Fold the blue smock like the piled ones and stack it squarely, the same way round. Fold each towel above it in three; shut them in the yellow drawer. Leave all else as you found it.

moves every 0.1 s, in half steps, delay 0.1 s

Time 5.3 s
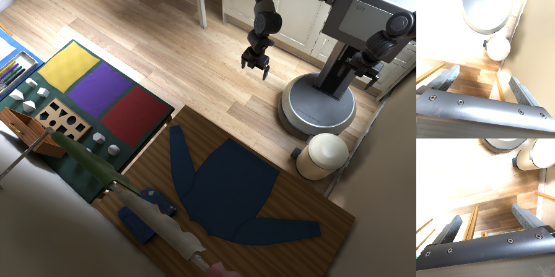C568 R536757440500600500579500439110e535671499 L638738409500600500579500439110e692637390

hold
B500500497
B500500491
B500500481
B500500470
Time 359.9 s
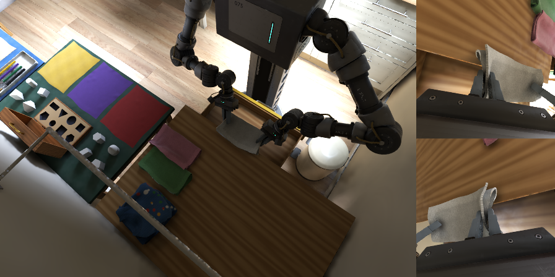C568 R502779385499581441427539556012e448751467 L539779357445582484426461555012e632705331

R528526548e437442424 L524524547e528544548
R523540539e450432401 L522538537e522544547
R520546535e475434394 L518544532e517542544
R518550531e497436393 L517548528e509538537
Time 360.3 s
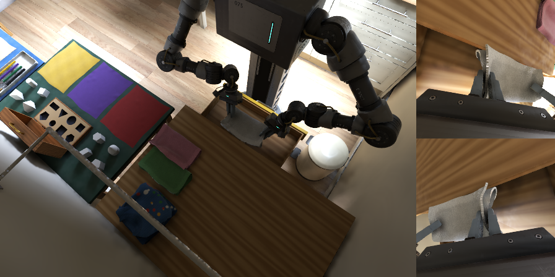C568 R507784395498581441427539556012e435739451 L544785367444582484427461555012e638713340

R512558518e515430381 L510556517
R505566507e535432383 L503562506
R498570500e549440399 L500566500
R498560500 L500556500
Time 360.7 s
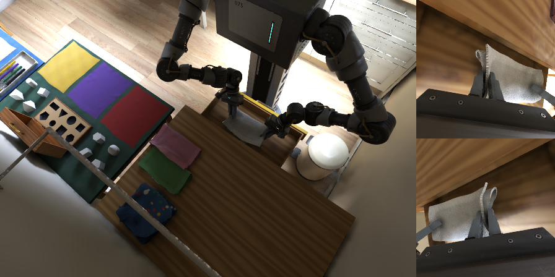C568 R509796398499581441427540555012e438723426 L545796370444581484427461556012e638720346

R498534500 L500530500
R498510502 L500508502
hold
hold
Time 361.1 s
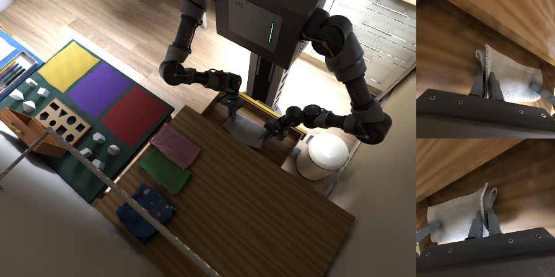C568 R508802398499581442427539556012e444718417 L545802370444581484427461556012e637723348

hold
hold
hold
R502498500
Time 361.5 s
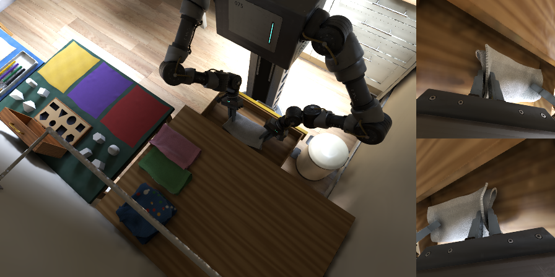C568 R508802398499581442427539556012e444718417 L545802370444581484427461555012e637723348

hold
hold
L500500500
hold
hold
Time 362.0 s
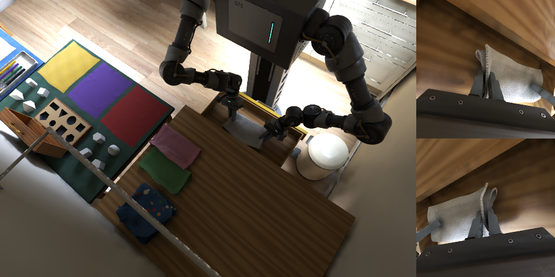C568 R509802398499581442427539556012e444719418 L545802370444581484427461555012e637723348

R490510487 L490510487
R481522473 L481522473
R476528465 L476528465
R474528465e502484486 L476528465
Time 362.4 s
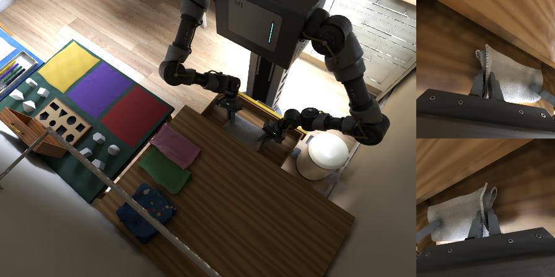C568 R506805395499581442427539556012e445716415 L543805367444581484427461556012e635723346

R476520467e487496504 L476520467
R475514471e475506519 L478512469498500498500
R475510471502500502500e473508523 L477508471
R477510471e477512523 L477510471496500498500
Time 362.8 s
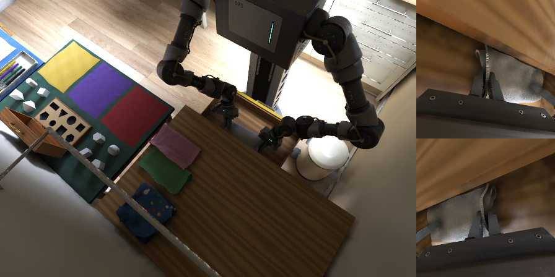C568 R502809388499581442427539556012e443715415 L538809360445582483426462556012e630724344

R485510478502500502500e483514522 L483512478
R489512489502500502500e492516519 L490514485499500496500
R495508495 L495508493498500498500
R498504500502500502500
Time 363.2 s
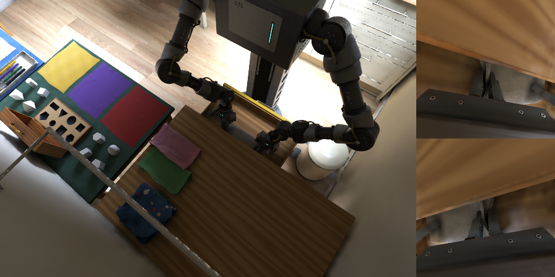C568 R498811384497582443426536557012e440718420 L535811355446582482426464556012e626724342

hold
R500500500
hold
hold
hold
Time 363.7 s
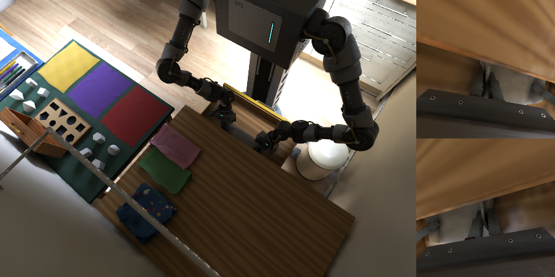C568 R498811384497583444426536557012e439718421 L535811355446582482426464556012e626725342

hold
R500502500
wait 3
R491496507503500504540 L509498493497500496540
R482494514507500509540 L518494488493500491540
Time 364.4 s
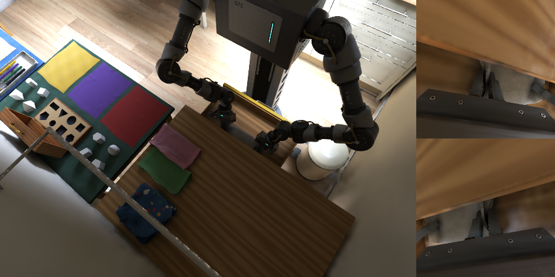C568 R498812384497583444426536557012e440718421 L535811356446582482426464556012e626725342

R478492517509500511540 L522492483492500487540
R476492517509500511531 L522490483492500487532
R473488519507500511500 L525488479491500489500
R473482523507500509500 L529482479493500491500
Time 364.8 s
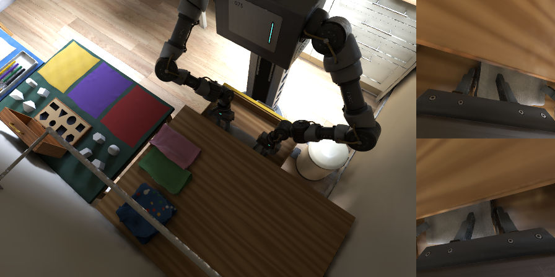C568 R494810387491585448424528558056e437721425 L539810353453585478423473558055e627723341

R486466529505500507500 L529464492495500493500
R502448531503500504500 L528446505497500496500
R511442524 L520444515
R513452510 L510456515498500500500
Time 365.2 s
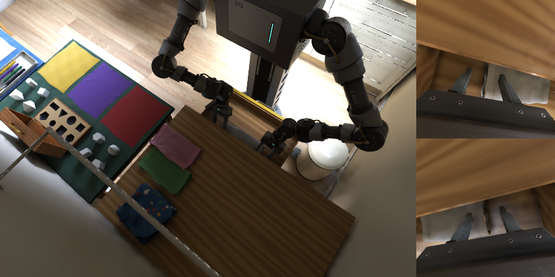C568 R492803392487586451422522559058e434727435 L545803351457586474422479559058e631718339

R514462502500500502500 L500464514
R514466498 L497468512
R514462502e643600631 L496460514
R515454506500502502500e648574621 L498452520498500498500
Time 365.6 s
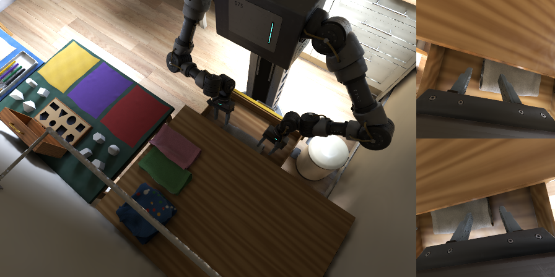C568 R494795393487587452422521558058e449748457 L546795353457586474422479559058e634715339

R519444506500502504500e632546591 L497442524
R522438505e608524556 L495440524
R520444500500500502500e581510530 L496448518
R512466500e543502511 L499472510
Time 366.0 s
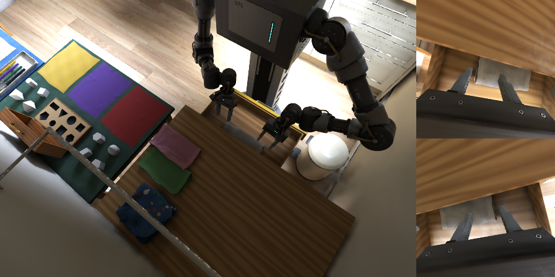C568 R497785394486587452422520559058e476759477 L545784358458586473422481560058e634713337

Re512500500
hold
R500500500500502500500
hold
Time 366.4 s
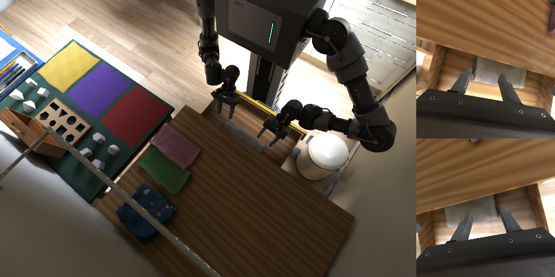C568 R499780394485587452422519559058e482760478 L545780359458587473422481559058e633712336

hold
hold
R500498498500498500500
R501498492498498500500
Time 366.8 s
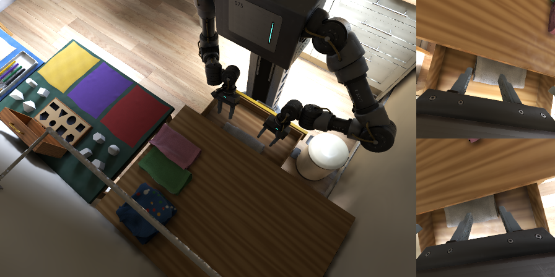C568 R499781394485587452422519560058e482760478 L545781359458587473422481559058e633712336

R504494482494496499500e472498484
R505492474492494499500e457496474
R504490466490492497500e449492469
R505490460490490497500e440488462
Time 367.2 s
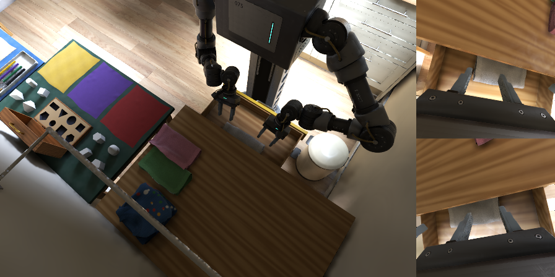C568 R500779390487585449420522556058e477759475 L545781359458587473422481559058e633712336

R503490458490486497500e429482455
R500490456490486497500e420474450
R493492457490486497500e410464444
R487498460492486497500e403456441
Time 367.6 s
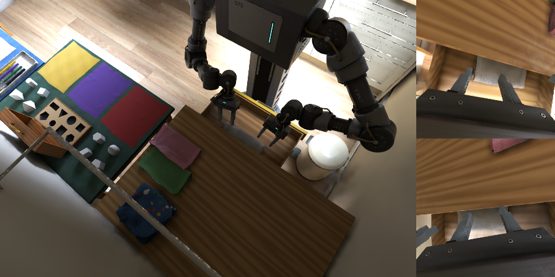C568 R500777383493582443417526548058e464756466 L545781359458587473422481559058e633712336

R478500463494486497500e400446443
R466504466498486498500e398434445
R451506470500490498500e400424447
R437508474504494500500e399414451
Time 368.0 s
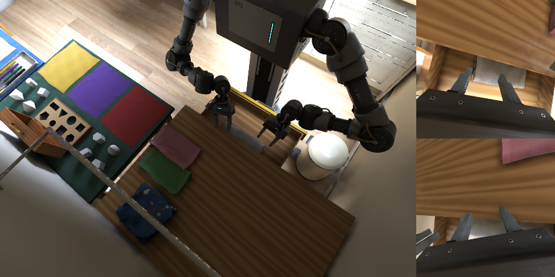C568 R495777374500579439412529538058e444745454 L545781359458587473422481559058e633712336

R422508478506496501500e403404456
R407506482508500503500e410398465
R397502487508504503500e417396471
R389494488510508503500e424392478
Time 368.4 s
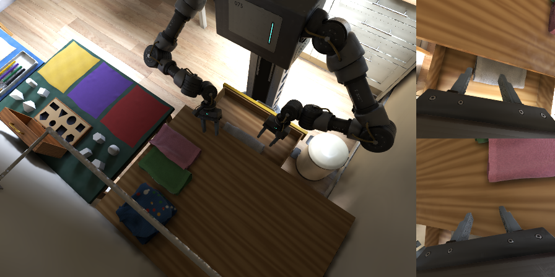C568 R481779370500581442411527538058e424726445 L545781359458587473422481559058e633712336

R384490492510510501500e431392485
R386484494508514501500e442396493
R387480498506514503500e450404500 L500500500
R395474499506514503500e459412503
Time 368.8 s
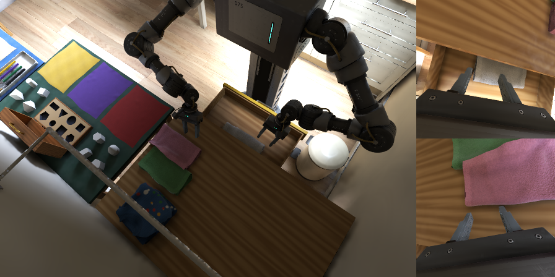C568 R455776368494584447415523547058e410705442 L545781359458587473422481559058e633712336

R403472502506514501500e467420506
R417472502504514500500e475432507
R433478504502512500500e481444508
R447482503502510500500e485458508
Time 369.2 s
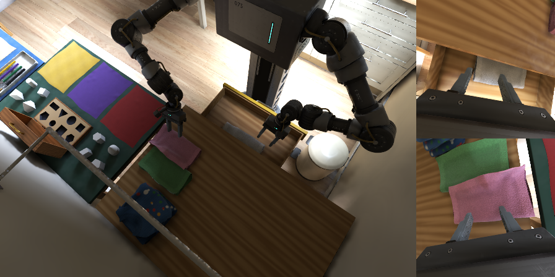C568 R437771368488586450420521556058e403689443 L545781359458587473422481559058e633712336

R463486503502508500500e491472505
R482492502e496486501
hold
hold
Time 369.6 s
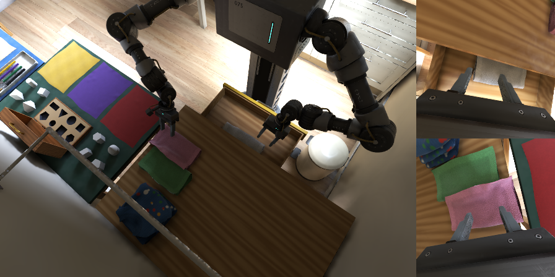C568 R430769369486586452422521559058e401682445 L545781359458587473422481559058e633712336

hold
L478498497e443480455
L459496493e385456419
L448494483e340438407
L446496483500500496500e313430416
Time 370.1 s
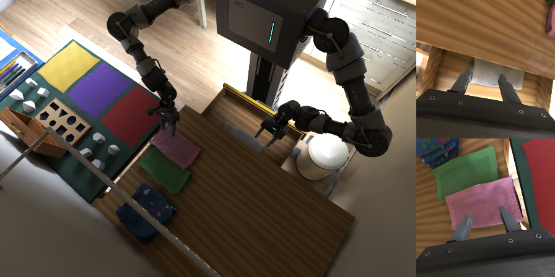C568 R431769369486586452422520559058e401682444 L541780359457586473422480560058e623709328

L444496479e300420437
L441494474499500496500
L435494474
L427494475498500498500
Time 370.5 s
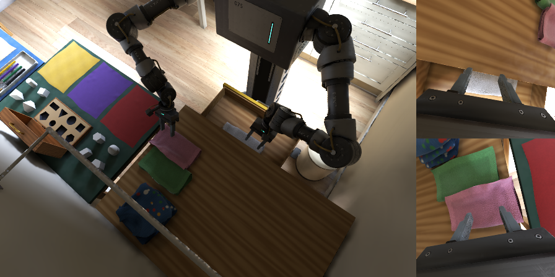C568 R430769369486586452422520559058e401682444 L529779355458587473422481560058e587695315

L418498478
L412500479
L412500481e426476513
L412498481e434478514
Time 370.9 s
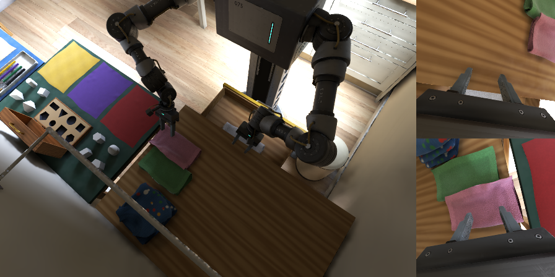C568 R431769369486586452422520559058e401682444 L513778350459587472422482560058e568688316

L414498481e444486515
L414498481e451496518
L414500481
L412498481
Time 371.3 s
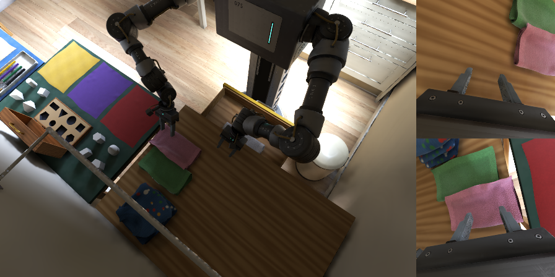C568 R430769369486586452422520559058e401682444 L495778346459587472422483560058e556685319

L414500481
L414498481
L414500481
L414498481
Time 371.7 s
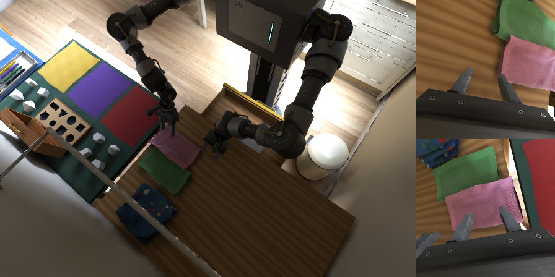C568 R430769369486586452422520559058e401682444 L477778342459587472422483560058e546685323

L412498481e443498535
L435498486e456498529
L468498494e478498515
hold
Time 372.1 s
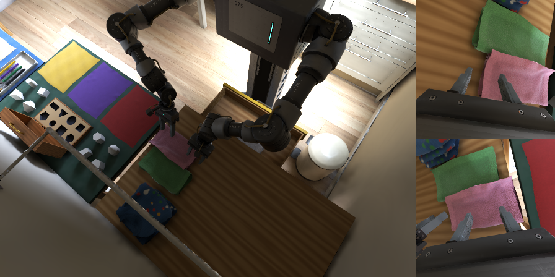C568 R430769369486586452422520559058e401682444 L461778338459587472422483560058e535685329

hold
hold
L500500500
hold
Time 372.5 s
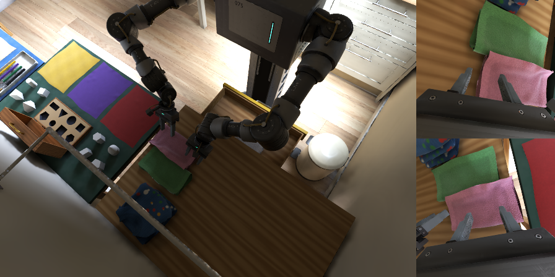C568 R431769369486586452422520559058e401682444 L460778338459587472422482560058e535685330

L498512502
L498532504
L495548507
L495550509
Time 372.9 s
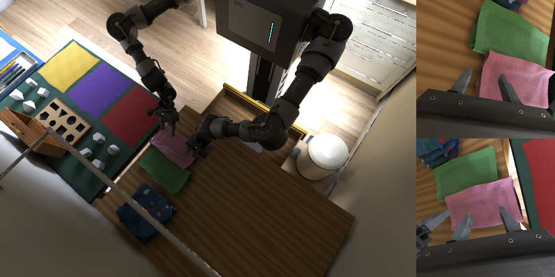C568 R430769369486586452422521559058e401682444 L459780338459587472422482560058e535687331

L495538507
L498518502
hold
hold
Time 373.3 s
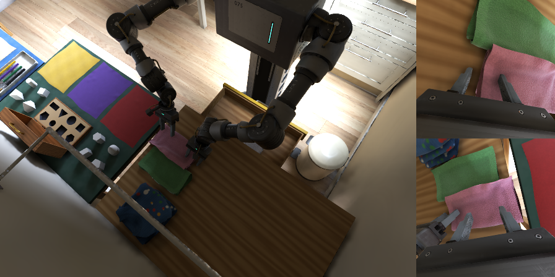C568 R430769369486586452422521559058e401682444 L458788339459587472422482560058e533692333

L500500502500500500492
L495500505502500502500
L491500509505500505500
L493500505503500504492
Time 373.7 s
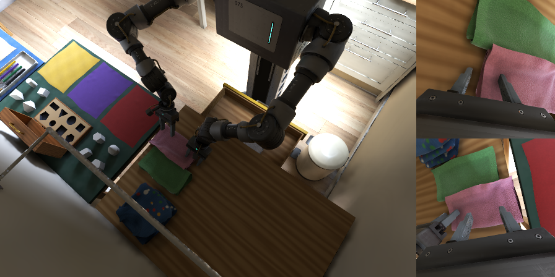C568 R430769369486586452422520559058e401682444 L458788340459587472422482560052e533693333

L496500501
hold
hold
hold
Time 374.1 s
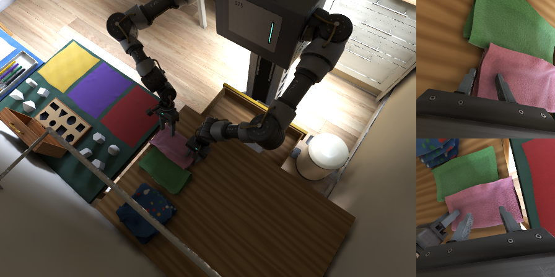C568 R430769369486586452422520559058e401682444 L457788340457586474422479560044e534693333

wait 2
L496500503503500504492
L491500507507500509500
L493502507
L496502503504500502500
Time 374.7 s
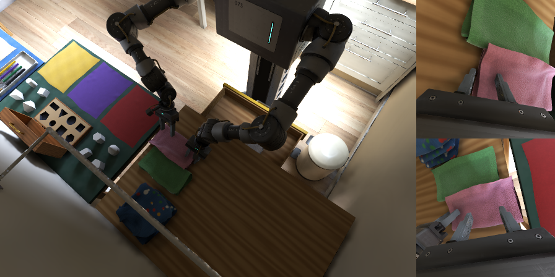C568 R431769369486586452422520559058e401682444 L456788341454585476423475559037e535693333

L498502502502500500495
hold
hold
L500500500
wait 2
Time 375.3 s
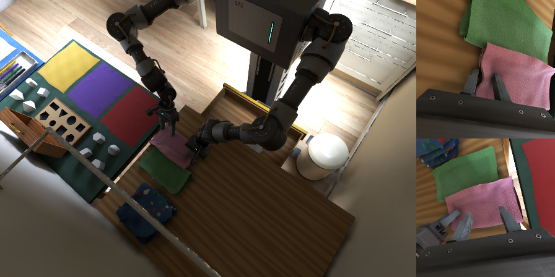C568 R431769369486586452422520559058e401682444 L456788342453585477423474559031e535694333

L496502503503500506492
L493500505509500511500
L495502505507500509500
L498502502503500504496
hold
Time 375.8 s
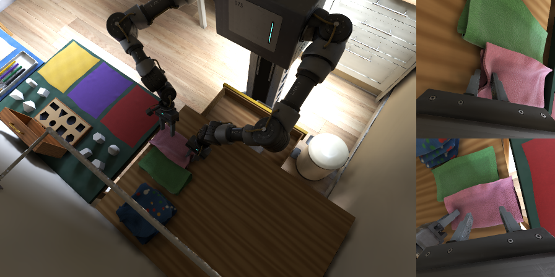C568 R431769369486586452422520559058e401682444 L455788342449584480425468557024e538695331

hold
hold
hold
hold
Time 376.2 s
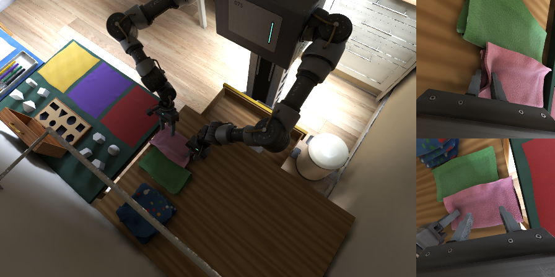C568 R430769369486586452422521559058e401682444 L455788342449583480425467557020e538695331

L498500500500500502492
L496502501502500502500
L496502503504500502500
L498502502504500502494
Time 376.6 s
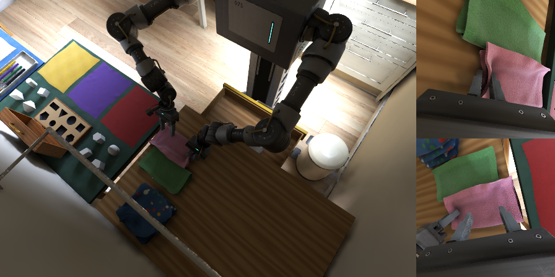C568 R430769369486586452422521559058e401682444 L454788343448583481425466557014e539696331

L498502502
hold
hold
L512500498500500500495
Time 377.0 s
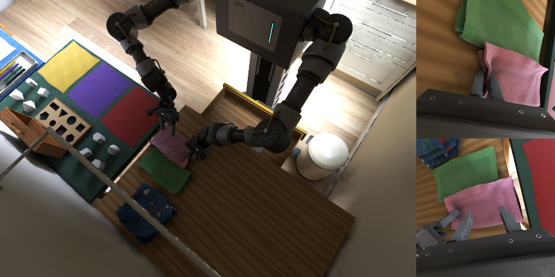C568 R431769369486586452422520559058e401682444 L454788343446583482426464557011e539696331

L527496493
L542496483e531488476
L549498478e538486472
L554500474500500500496e544488471
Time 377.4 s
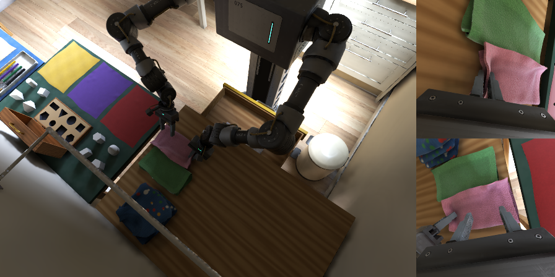C568 R430769369486586452422521559058e401682444 L458788342446582482426464557010e543695328

L553502476
L552500474
L547500476
L532500484
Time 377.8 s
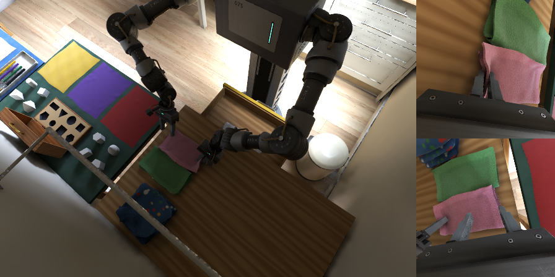C568 R430769369486586452422521559058e401682444 L469788337446582482426464557010e552693323

L513500494
hold
hold
hold
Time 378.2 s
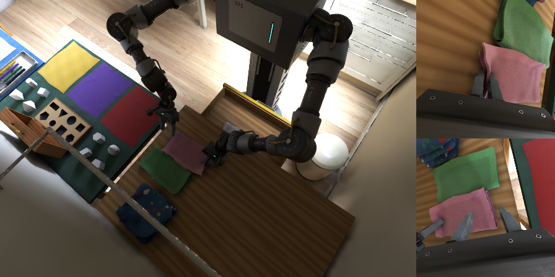C568 R431769369486586452422520559058e401682444 L473787335446582482426464557010e556693321

hold
R501526494
R500552488502500502500
R500568486503500504500
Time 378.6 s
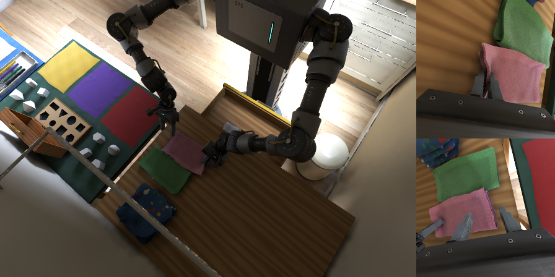C568 R430770368486586452422521559058e401683444 L473787335446582482426464557010e556693321

R500564482
R501562488
R500556496
R500534502
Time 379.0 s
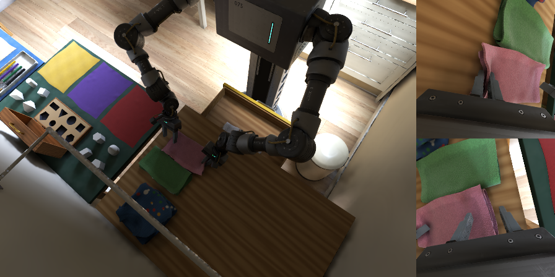C568 R430782365484587453422518560058e405692441 L473787335446582482426464557010e556693321

hold
R500502500
R500502500
hold
